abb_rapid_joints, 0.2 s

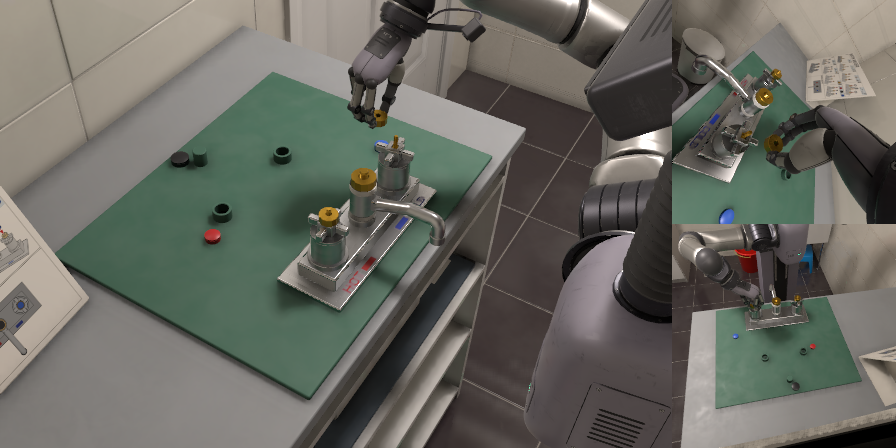R joints 152 82 49 100 -53 -83 -46, 416 -291 149, 1 -1 -100, 41 91 0, 17, tips 11 24 104, 20 55 105, 5 52 104, -9 36 47. Torso joints 612. Camera 148 544 815, 26 -66 -71, -93 -37 1
MoveAbsJ [151.7,82.5,49.0,100.1,-52.6,-83.1,-46.3], vmax, fine, tool0;
g_MoveTo 16.8;
Set_thumb [11.2,24.2,104.3];
Set_index [20.0,55.1,105.5];
Set_middle [4.6,52.2,104.3];
Set_ring [-9.1,36.3,47.2];
Set_torso [611.9];

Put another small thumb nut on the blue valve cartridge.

MoveAbsJ [149.3,81.7,52.3,100.0,-45.9,-91.7,-58.4], vmax, fine, tool0;
g_MoveTo 1.9;
Set_thumb [13.6,39.7,99.8];
Set_index [18.2,44.0,102.2];
Set_middle [4.7,47.1,102.4];
Set_ring [-9.1,36.4,47.2];
